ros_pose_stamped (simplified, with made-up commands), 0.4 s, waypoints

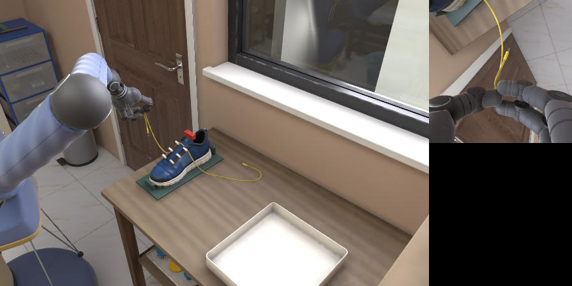R 631 27 187, 42 39 -82, -90 27 -33, 0, tips 0 -8 159, 15 4 160, -15 4 160. Base. Camera 375 -1256 961, 33 74 -59, 91 -42 -2
pose: {position: {x: 0.6312, y: 0.0272, z: 0.1873}, orientation: {x: -0.602, y: 0.740, z: 0.020, w: 0.300}}
gripper: {position: 0.0000}
thumb: {thumb_x: 0.0000, thumb_y: -0.0085, thumb_z: 0.1588}
index: {index_x: 0.0152, index_y: 0.0041, index_z: 0.1600}
middle: {middle_x: -0.0152, middle_y: 0.0037, middle_z: 0.1601}
base: {forward: 0.0000, left: 0.0000, turn_left: 0.000}

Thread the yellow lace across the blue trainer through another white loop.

pose: {position: {x: 0.6723, y: -0.0549, z: 0.2072}, orientation: {x: -0.600, y: 0.736, z: 0.021, w: 0.311}}
thumb: {thumb_x: 0.0000, thumb_y: -0.0008, thumb_z: 0.1538}
index: {index_x: 0.0152, index_y: -0.0023, index_z: 0.1562}
middle: {middle_x: -0.0152, middle_y: -0.0017, middle_z: 0.1562}
base: {forward: 0.0001, left: 0.0000, turn_left: 0.000}
